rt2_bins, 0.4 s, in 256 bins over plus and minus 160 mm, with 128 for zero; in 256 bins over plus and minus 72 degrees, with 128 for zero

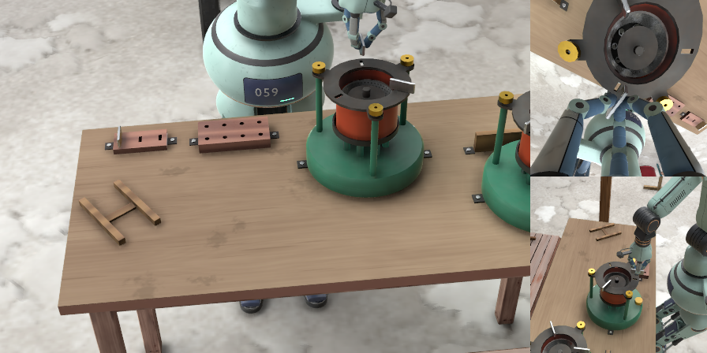R 255 181 265, 0 -1 -100, 0 -100 1, 2, tips 0 -11 146, 4 5 145, -7 5 144. Base. Camera 1838 -93 1289, -75 2 -66, 8 100 -5

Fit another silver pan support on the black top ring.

0 130 129 109 132 121 130 229 128 128 128 128 128 128 128 128 128 128 128 128
